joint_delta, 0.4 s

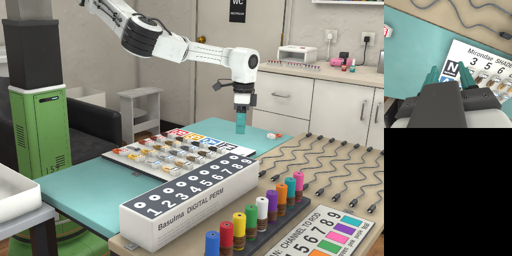R joints 22 71 -105 98 69 -79 50, 818 202 80, 0 0 -100, 50 -86 0, 50. Torso joints 531. Base. Camera 1502 -888 494, -60 73 -31, 77 64 2

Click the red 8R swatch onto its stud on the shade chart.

R336507525351539527280500 B500500500
